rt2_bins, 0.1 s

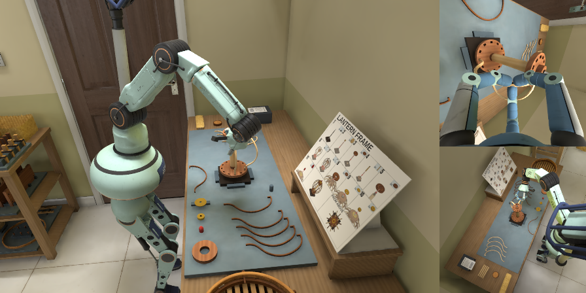R 418 -141 248, -10 74 -66, 48 62 62, 6, tips 0 -10 131, 9 5 131, -12 6 132. Base. Camera 318 -1151 851, 4 85 -52, 100 -7 -5

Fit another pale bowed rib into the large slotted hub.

0 128 128 126 128 128 128 255 128 128 128 128 128 128 128 128 128 128 128 128
